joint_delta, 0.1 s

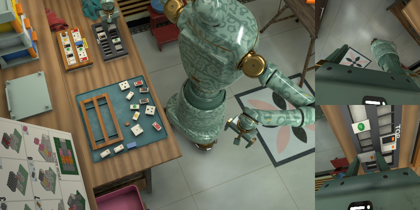R joints 72 116 -92 104 -103 71 -99, 220 -627 855, 0 0 -100, 91 -42 0, 48. L joints 63 93 -43 135 137 -118 83, 329 378 987, 0 0 -100, 0 -100 0, 110. Torso joints 272. Base. Camera 929 443 2214, -34 -32 -89, -70 72 1

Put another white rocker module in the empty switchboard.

R499495490497497487504489 L500500500501500500500500 B500500500
